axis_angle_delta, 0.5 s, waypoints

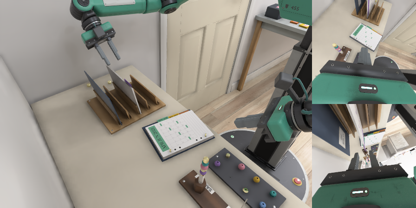R 546 -472 229, -7 67 -74, -98 10 18, 32. L 461 10 220, 14 -73 -67, -98 -18 0, 0. Base. Camera 851 151 617, -46 -58 -67, -77 64 -2

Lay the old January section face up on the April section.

right position: -0.5 -4.2 -3.1; rotation: -0.44 -0.21 0.87 2.5; gripper: 3.0
left position: 0.0 0.0 0.0; gripper: 0.0
base: 0.0 0.0 0.0
